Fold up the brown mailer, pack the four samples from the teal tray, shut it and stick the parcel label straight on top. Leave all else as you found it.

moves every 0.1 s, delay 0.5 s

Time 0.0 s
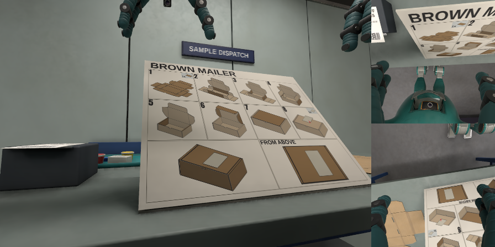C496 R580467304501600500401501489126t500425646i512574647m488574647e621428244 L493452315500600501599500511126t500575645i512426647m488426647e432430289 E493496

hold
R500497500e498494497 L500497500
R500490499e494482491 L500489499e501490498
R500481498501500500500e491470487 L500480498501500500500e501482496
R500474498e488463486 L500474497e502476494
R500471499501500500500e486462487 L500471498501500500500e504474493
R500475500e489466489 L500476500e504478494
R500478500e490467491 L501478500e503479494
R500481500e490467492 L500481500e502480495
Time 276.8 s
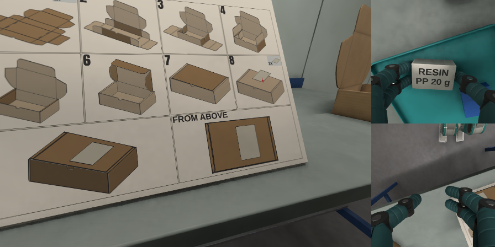C523 R564494274501600500400501507036t500473646i512526646m488526647e630455247 L408532349500600500400500507058t500539646i512464647m488464647e384475279 E504522

Li500512498m500512498
Lt500486498
L500497500
L500481500
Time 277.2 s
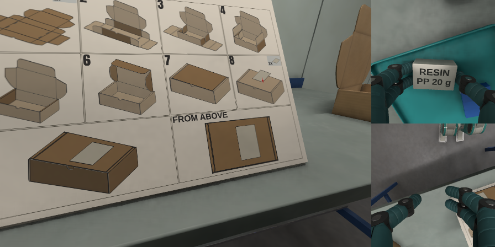C523 R564494274501600500400501507036t500473646i512526646m488526647e630455248 L408532349500600500400500507055t500538645i512465646m488465646e385475279 E504522

L500464501
L500455500e500478501
L500455497
L498457488500497500500
L497460476500494500500
L495469463500491500500
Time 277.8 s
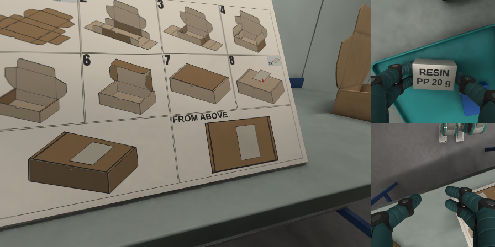C523 R564494274501600500400501507036t500473646i512526646m488526647e630455247 L408527349500600500400500507054t500537645i512466646m488466646e384472279 E504522

L494479454500490500500
L494483449499489500500
L495484447499488500500
L499485447499489499500
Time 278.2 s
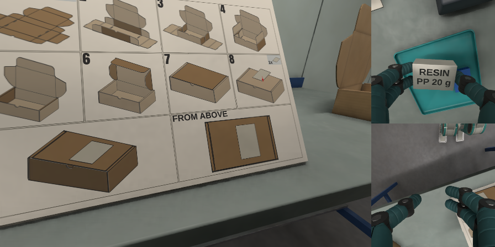C523 R564494274501600500400501507036t500473646i512526646m488526647e630455248 L408508346500600500400500504054t500537645i512466646m488466646e381463275 E504522

L502486447499490499500
L505487447499491500500
L508488447499491500500
L512490448499492499500
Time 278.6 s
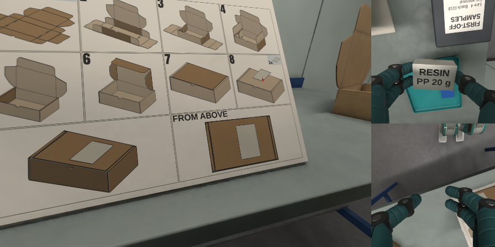C523 R564494274501600500400501507036t500473646i512526646m488526647e630455248 L405498325500600501401500488054t500537645i512466646m488466646e370455259 E504522

L514491449499493499500
L515491449499493499500e503480457
L517491449500493499500
L517491450500493499500
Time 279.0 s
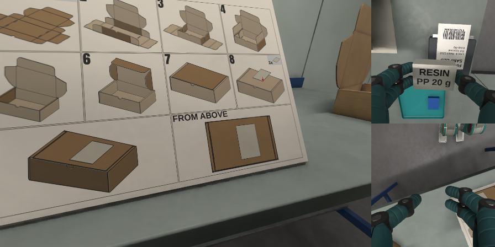C523 R564494274501600500400501507036t500473646i512526646m488526647e630455248 L406492302499600501404499474054t500537645i512466646m488466646e366444239 E504522

L515492453499494500500
L510495471499496499500
L504499490
hold
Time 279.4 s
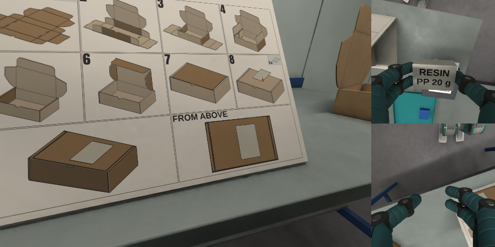C523 R564494274501600500400501507036t500473646i512526646m488526647e630455247 L412489280500600501407500463054t500537645i512466646m488466646e367435219 E504522

hold
hold
B500499500
B501496501
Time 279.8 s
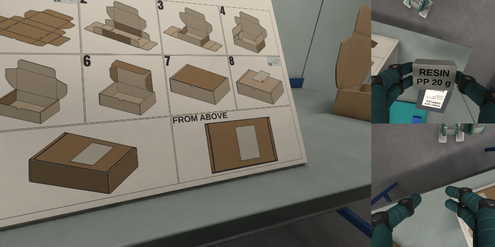C523 R564495274501600500400501507036t500473646i512526646m488526647e630455248 L417487264500600501410500456054t500537645i512466646m488466646e369432208 E504522

B502494501
B502491501
B503489501
B503486502
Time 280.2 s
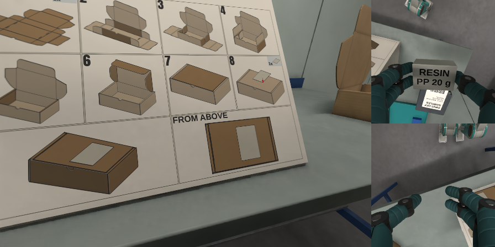C523 R564495274501600500400501507036t500473646i512526646m488526647e630455247 L417487264500600500410500456054t500537645i512466646m488466646e369432208 E504522

B504484503
B504482503
B505480503
B506477503
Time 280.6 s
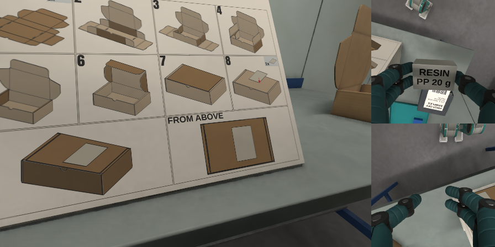C523 R564495274501600500400501507036t500473646i512526646m488526647e630455247 L418487264501600500410500456054t500537645i512466646m488466646e369432208 E504522

B506475504
B506473504
B507472504
B508470505
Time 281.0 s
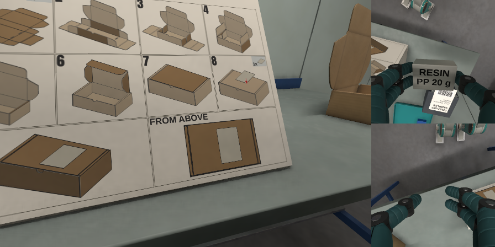C523 R564495274501600500400501507036t500473646i512526646m488526647e631455248 L418487264501600500410500456054t500537645i512466646m488466646e370432208 E504522

B508468505
B508466505
B509465505
B509464506
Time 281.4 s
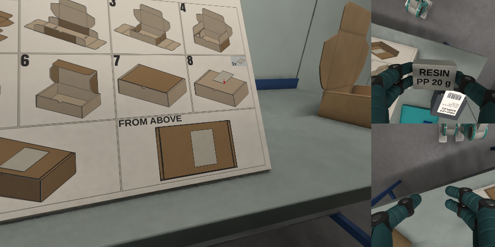C523 R564495274501600500400501507036t500473646i512526646m488526647e632455248 L418487264501600500410500456054t500537645i512466646m488466646e371432208 E504522

B509463506
B509463506
B510462506
B510461506
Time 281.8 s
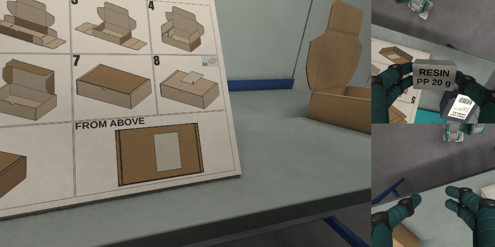C523 R564495274501600500400501507036t500473646i512526646m488526647e632455248 L418487264501600500410500456054t500537645i512466646m488466646e371432208 E504522

B510460506
B510459506
B510459506
B510460506
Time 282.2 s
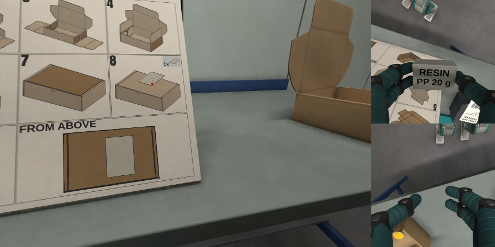C523 R564495274501600500400501507036t500473646i512526646m488526647e632455248 L418487264500600500410500456054t500537645i512466646m488466646e371432208 E504522

B510460506
B510461506
B510461506
B509462506
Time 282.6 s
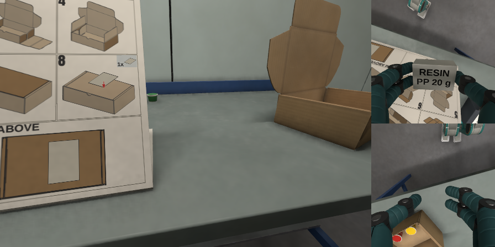C523 R564495274501600500400501507036t500473646i512526646m488526647e632455248 L418487264500600500410500456054t500537645i512466646m488466646e371432208 E504522

B509462506
B509464505
B509465505
B509466505
